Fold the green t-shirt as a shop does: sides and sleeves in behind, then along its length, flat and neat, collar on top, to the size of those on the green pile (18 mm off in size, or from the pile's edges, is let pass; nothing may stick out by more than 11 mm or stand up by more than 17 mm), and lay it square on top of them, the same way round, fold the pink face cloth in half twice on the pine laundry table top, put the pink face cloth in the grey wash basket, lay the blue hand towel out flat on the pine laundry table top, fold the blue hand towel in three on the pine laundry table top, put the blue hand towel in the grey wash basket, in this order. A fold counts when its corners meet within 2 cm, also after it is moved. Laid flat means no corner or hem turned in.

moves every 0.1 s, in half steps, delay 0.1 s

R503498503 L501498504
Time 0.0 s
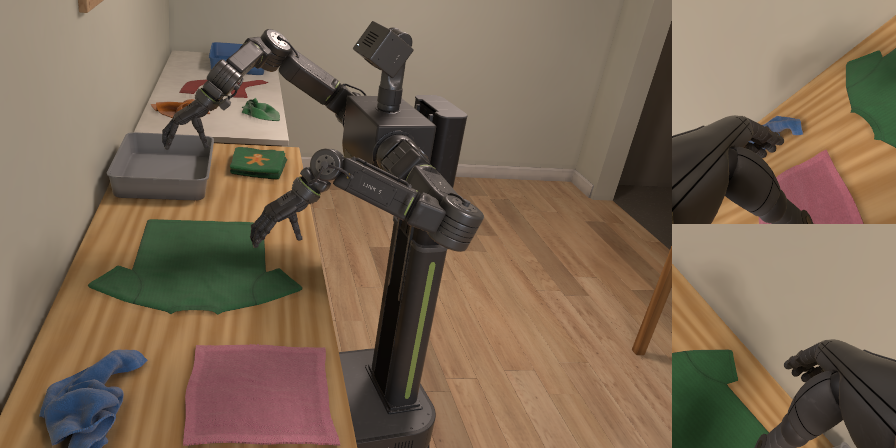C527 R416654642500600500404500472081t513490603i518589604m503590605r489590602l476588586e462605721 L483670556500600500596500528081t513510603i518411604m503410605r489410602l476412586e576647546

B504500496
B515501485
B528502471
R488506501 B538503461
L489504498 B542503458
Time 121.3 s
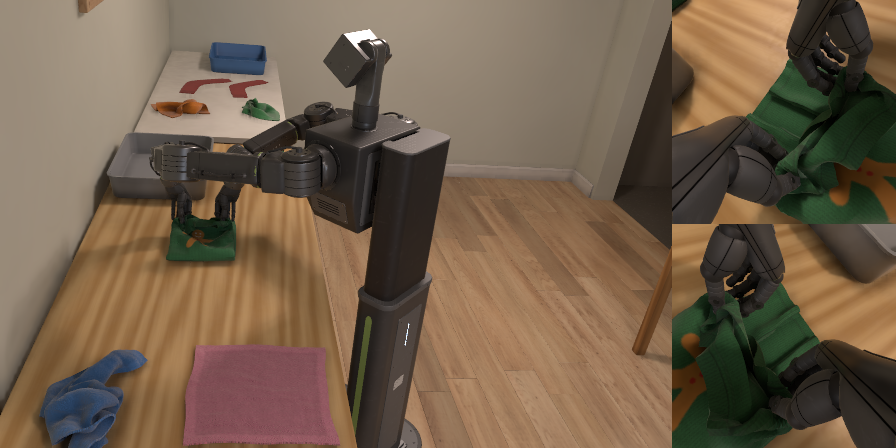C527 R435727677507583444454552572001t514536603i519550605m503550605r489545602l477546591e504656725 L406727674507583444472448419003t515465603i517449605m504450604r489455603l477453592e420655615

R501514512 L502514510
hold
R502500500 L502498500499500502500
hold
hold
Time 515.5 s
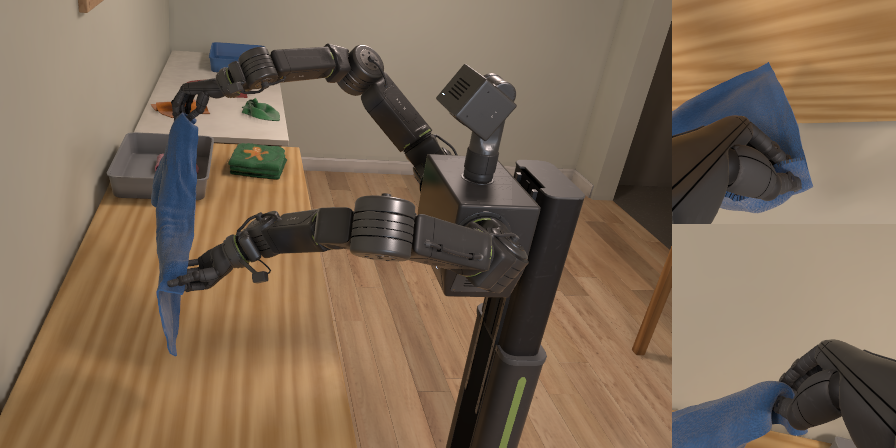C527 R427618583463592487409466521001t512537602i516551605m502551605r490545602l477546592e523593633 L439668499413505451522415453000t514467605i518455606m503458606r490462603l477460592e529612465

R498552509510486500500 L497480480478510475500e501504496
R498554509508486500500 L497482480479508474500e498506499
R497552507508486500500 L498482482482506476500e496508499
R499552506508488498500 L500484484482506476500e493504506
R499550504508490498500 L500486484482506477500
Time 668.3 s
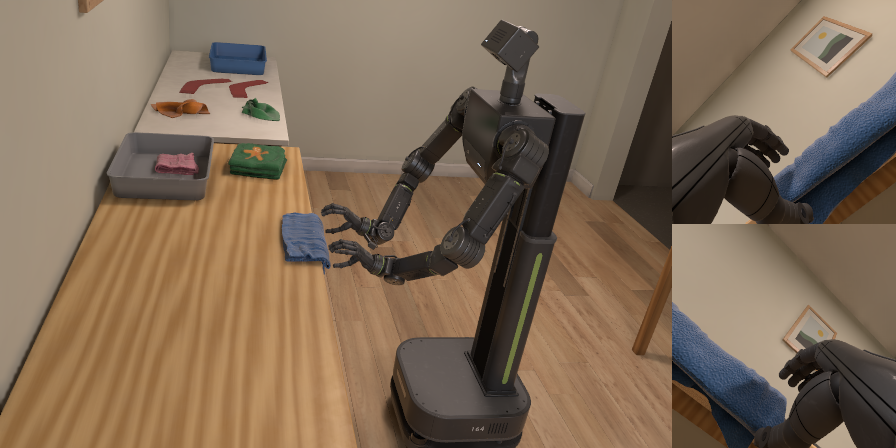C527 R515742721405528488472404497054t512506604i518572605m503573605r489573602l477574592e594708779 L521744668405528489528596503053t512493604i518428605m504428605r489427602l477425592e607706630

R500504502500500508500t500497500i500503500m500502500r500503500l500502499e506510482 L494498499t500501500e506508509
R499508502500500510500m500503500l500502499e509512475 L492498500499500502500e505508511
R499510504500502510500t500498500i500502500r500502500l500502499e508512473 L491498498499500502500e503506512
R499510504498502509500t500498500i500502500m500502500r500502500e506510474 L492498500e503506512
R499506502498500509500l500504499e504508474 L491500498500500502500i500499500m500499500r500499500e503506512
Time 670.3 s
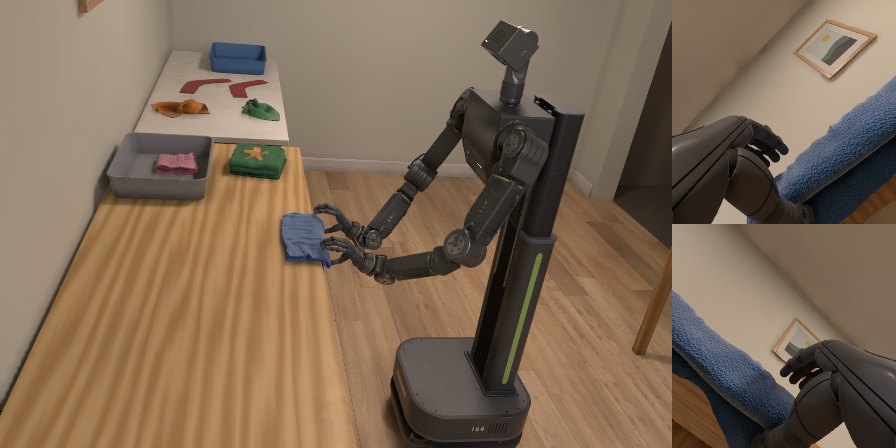C527 R508742722402514489486401499062t512502605i518576605m503577605r489576602l477575592e595711766 L514741668404524489524597503055t512494604i518427605m504427605r489426602l476424591e610710636

R511484502501500496500t500502500i500498500m500498500r500498500l500499500 L504484501i500501500m500501500r500501500
R511484502501500496500t500505500i500496500m500498500r500496500l500497500 L506486501
R509484502501500494500t501511500i500493500m500496500r500495500l500497499 L506486501501500498500t500499500l500501500
R509484502501500494500t500501500i500498500m500499500r500498500l499502499 L506486501i500501500
R508484500501500494500t500499500i500501500m500498500r500501500 L504488501t500498500r500502500l500502500
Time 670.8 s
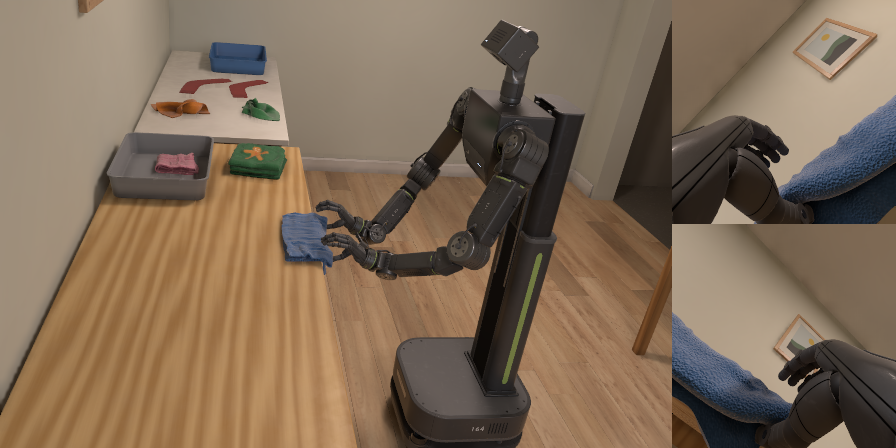C527 R509739722402519489481402498048t513511605i518569605m504573605r489570602l478569593e599712772 L515737668404526488526597503054t512494604i518428605m504428605r489427602l477426592e612709633

R506486501501500494500r500502500 L504490499i500502500m500502500
R506488501501500494500t500500499i499500500m500497500r501500500l500501500 L504490501t500498500i500502500m500503500r500502500l500501500
R504488501501500494500t500504500i500497500m500499500r500494500l500495500 L504492501500500498500t500494500i500503500m500501500r500506500l500505500
R504488501501500494500t500502500i500498500m500498500r500498500l500498500 L504492501t500497500m500502500r500502500l500502500
R504488501501498494500t500505500i500497500r500495500l500495500 L504492499t500495500i500503500r500505500l500505500
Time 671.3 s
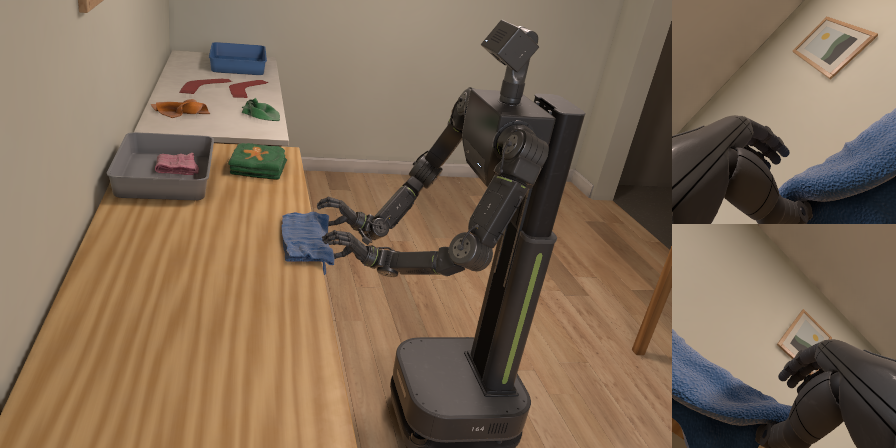C527 R510736722404524489476403498048t513510604i518569605m504571605r490568602l477570592e601712777 L516736668404527488527596503048t513490604i518430605m504430605r489432602l477430592e613709631

R504490501501498496500t500499500i500500501m500498500r500501500l500502500 L504492499t500501500i500501500r500499500l500498500
R504492499t500499500i500500501 L502494500
Ri500501500
hold
Rr500501500
hold
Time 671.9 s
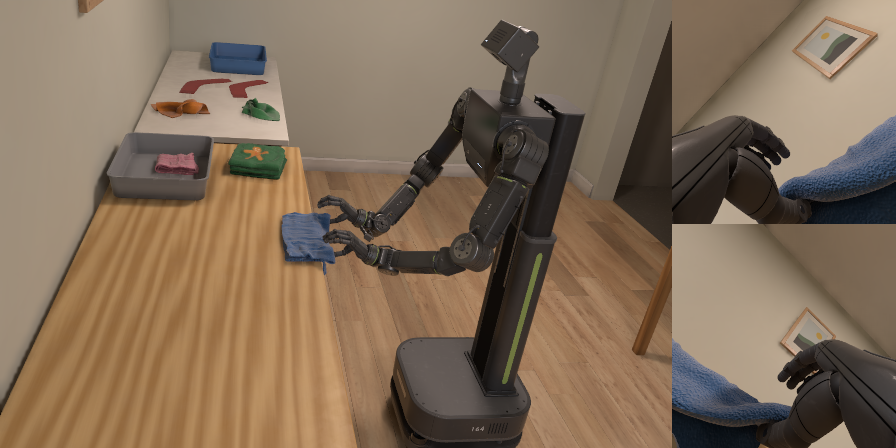C527 R511735722404527488474404497046t513510604i518569605m504569605r490569602l477571592e602711779 L516735668404527488527596503046t512490604i517432605m504431605r489431602l477429592e614709630

hold
R502500501500502498500t500501500r500497500l500497500 L504500501t500499500r500503500l500503500
R502502501t500508500i500496500m500498500r500494500l500494500 L504502501501502498500t501492500i500504500m500502500r500506500l500506500
R504504501t500502500i500498500r500498500l500499500 L504504501t500497500i500502500r500502500l500502500
R504504499500500498500t500505500i500495500m500495500r500496500l500497500 L504504499t500495500i500505500m500505500r500504500l500505500
R504504499t500503500i500495500m500495500r500497500l500497500 L504504499t500497500i500504500m500505500
R502504500t500504500i500495500m500495500r500495500 L502504500t500496500i500505500m500505500r500505500l500505500
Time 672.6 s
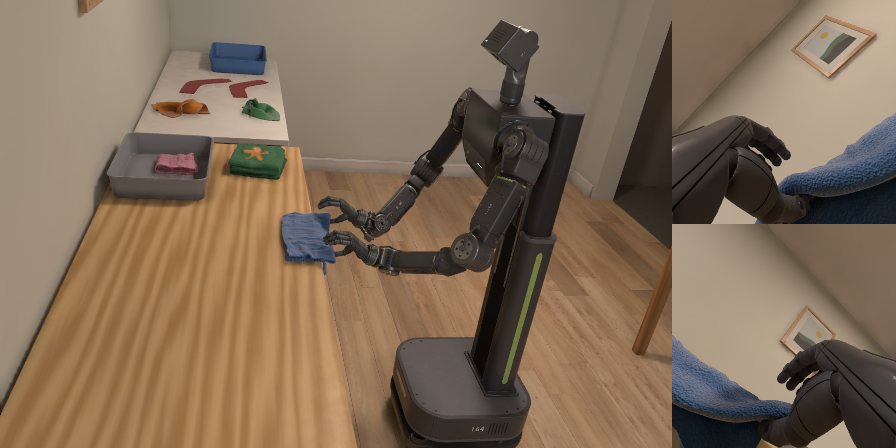C527 R511736722405528489472404497040t513514605i518566605m504566605r490565602l477568592e602712779 L516735668405528489528596503039t513486604i517435605m504433605r489435603l476433592e614709629

R502504501t500504500i500495500m500495500r500496500l500497500 Lt500497500i500504500m500505500
R502504501t500506499m500499500r500495500l500494500 L502502500t500497500i500504500m500505500r500505500l500504500
R504504499t501516496i500492498m500496499r500495500l500494500 L502502501t500497500i500504500m500505500
Rt500503500i500496500m500496500r500496500l500498500 L502504501t500497500i500504500m500505500r500505500l500505500
R504502499t500501501i500496500r500497500l500497500 L502504501t500497500i500504500m500504500
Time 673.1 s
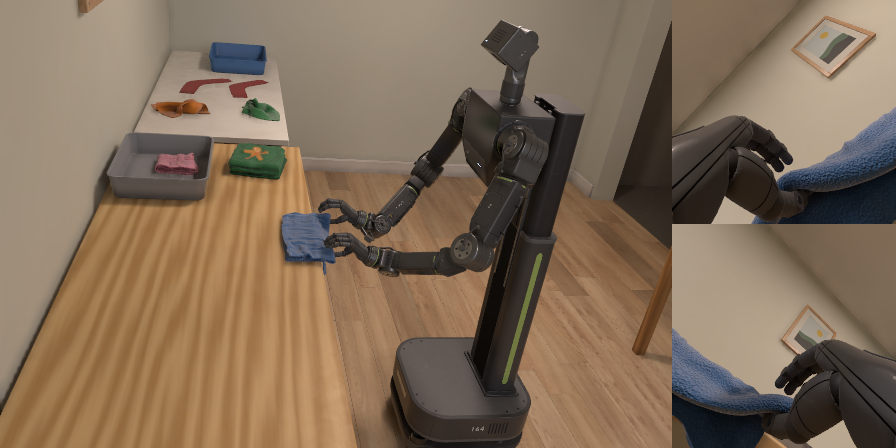C527 R511737722405528489472404497024t513523604i518558605m504561605r490558602l477560592e602712779 L516736668405528489528596503027t513481604i517442605m504441605r489442603l476440592e614709630

R502504501t499498502i500498501m500496501r500496500l500495500 L502504500t500496500i500504500m500505500r500504500l501505500
R502504501t500501501i500496500m499496500 L504504499i500504500
R502504500t500504500i500495500m499495500r500495500l500495500 Lt500496500i500505500m500505500r500504500l500505500
R504502499t500505500m500495500r500497500 L502502501t500496500l500503500
R504502499t500507498i500497499m500498499r500495500l500495500 L502504501t500496500i500505500m500505500r500505500l500505500
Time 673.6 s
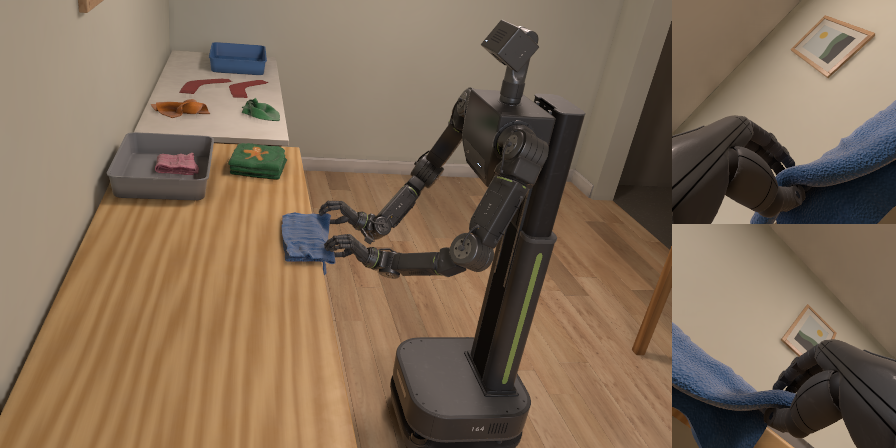C527 R512738722405528489472404497015t513526605i518552605m503554605r490552602l476554592e603712778 L517737668405528489528596503016t513477604i517448605m504448605r489447603l477446592e614710630

R504504501t502518494i500491497m500495498r500495500l501495500 Lt499496500i500505500m500505500r500506500l500505500
Rt503527487i499485494m500492497l501495499 L502504501t499496500i500505500m500505500r500506500l500505500
Rt503527486i499485494m501492497 Lt500496500i500505500m500505500r500506499l500505500
R502500500 L502500500t500495500i500506500m500505500r500506499l500505500
Rt503526486i500484494r500499500 Lt500494500i500506499m500506499r500506500l500505500
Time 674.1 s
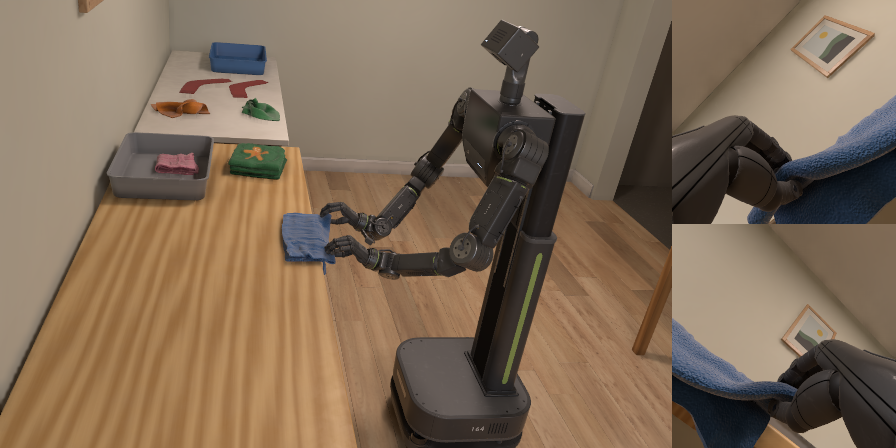C527 R512739722405528489472404497003t513533603i517549605m503548604r490546602l477547591e603712778 L517739668405528489528596503005t513472605i517454606m504454606r489455602l477453592e614710631

Ri499484493m500493497r500498500l500499500 Lt500493499i500507498m500507499l500505500
Rt503527486i498483493 Lt501489497m500505498r500503500
Rt503526486 Lt502475491i499513495m501508496
Rl500499500 Lt504465483i498519491m501511493
Rr500499500 Lt505463481i496519490m501512493
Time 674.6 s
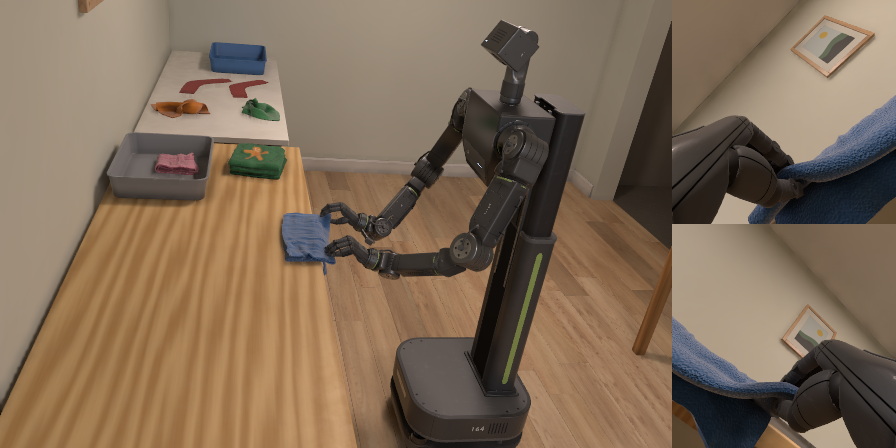C527 R512739722405528489472404497001t511535603i515549605m503548604r490544602l477546591e603712778 L517738668405528489528596503003t513472606i519457606m503456607r489462602l476460592e614710631

Lm500514493
Ri502482492 Lt505464481i497519490
hold
hold
R498490500501500498500 L500492500
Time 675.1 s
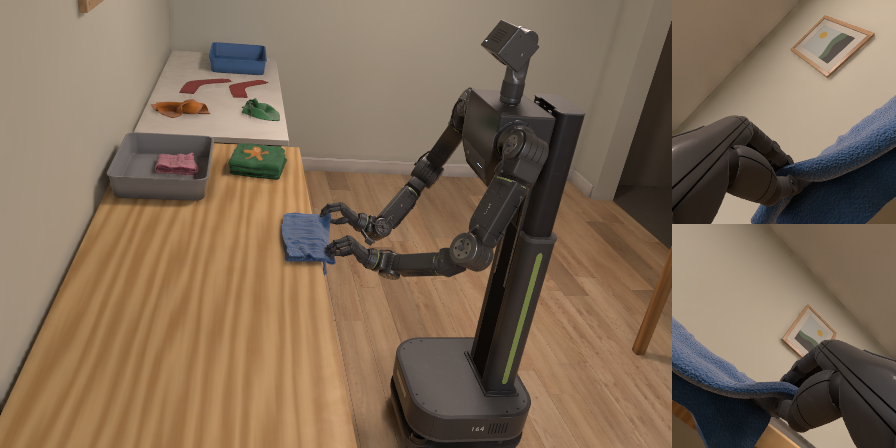C527 R512739722405528489472404497001t512535603i515549605m503548604r490543602l477545591e603712778 L517738668405528489528596503000t513469605i518457606m503456607r489462602l476460592e614710631

R494480499501500496500 L498482500501498496500
R490472500501500494500 L496472499501498494500
R489468498501500494500 L496468499501498494500
R489466498503498493500 L495466497501500494500
R489464498503498493500 L493466497500500492500
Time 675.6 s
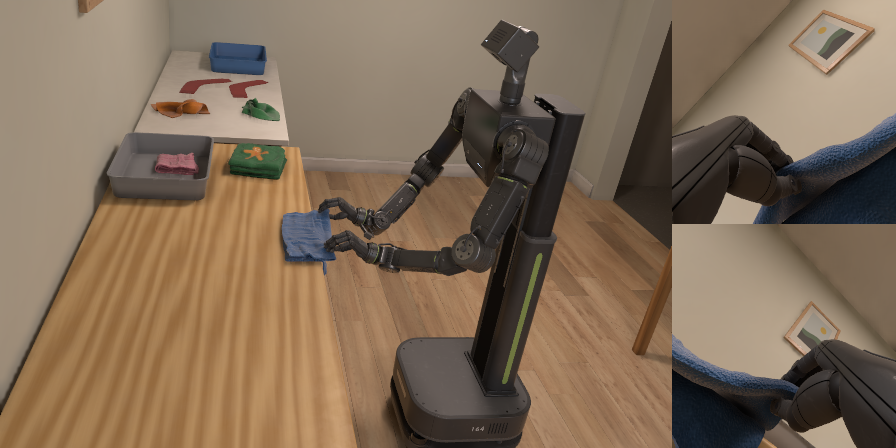C527 R510734722406532489468405496001t512535603i515549605m503548604r490543602l477545591e603711780 L516734668406532488531595504000t513469605i518457606m504456607r489462602l476460592e615709629

R490460500502500491500 L493462497500500492500
R492458500502500491500 L493458497502500491500
R490454500502500489500 L493454497502500489500
R489452498501500487500 L491452496501500487500
R487448499501500485500 L489448498501500485500
